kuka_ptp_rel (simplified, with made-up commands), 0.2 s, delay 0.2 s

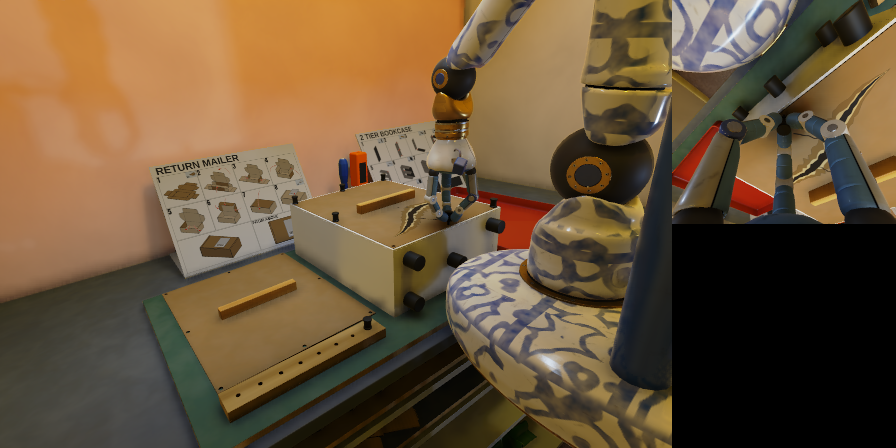R joints -8 -6 -10 144 -2 42 -17, 305 -11 176, 0 0 -100, 96 29 0, 7, tips 0 -11 146, 10 6 145, -10 6 146. Torso joints 583. Base. Camera -130 567 434, 77 -54 -35, -60 -80 -7

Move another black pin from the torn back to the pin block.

PTP_REL {A1 -0.12, A2 0.07, A3 0.02, A4 -0.05, A5 0.03, A6 0.03, A7 -0.85}
GRIP(0.0)
